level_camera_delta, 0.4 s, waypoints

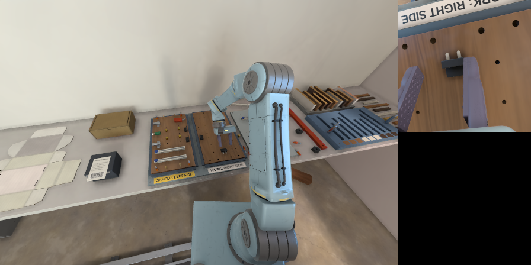R 114 577 417, 12 76 -64, -98 0 -18, 44. Base. Head 2 49. Camera 656, 0 76 65, 100 0 0

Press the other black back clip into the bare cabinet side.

R497515509464500494499 B500500500 E500500
